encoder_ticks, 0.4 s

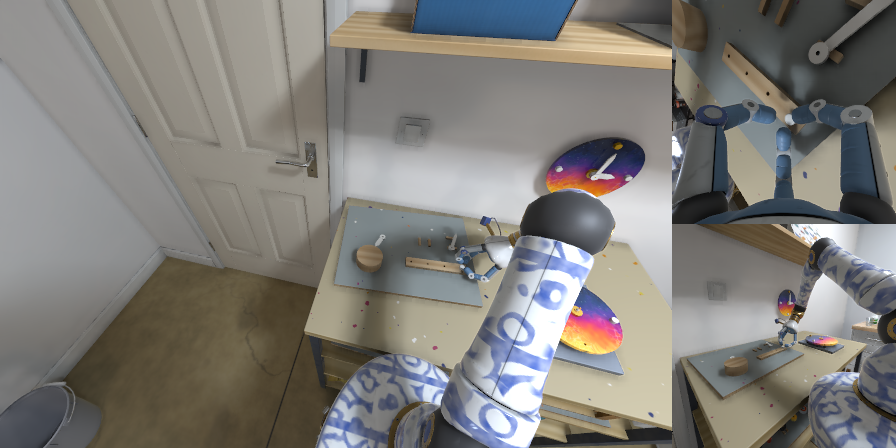R joints 13 48 -21 87 46 79 32, 518 -89 39, -5 61 -79, 7 -79 -61, 20, tips 0 -18 133, 16 9 132, -16 9 133. Torso joints 523. Base. Camera 17 171 686, 65 17 -74, 25 -97 0
2198,2591,1809,3037,2571,2952,2413,20,0,-18,133,16,9,132,-16,9,133,523,0,0,2048

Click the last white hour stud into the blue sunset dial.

2197,2579,1807,3035,2565,2963,2422,21,0,-18,132,15,9,133,-15,9,133,523,0,0,2048
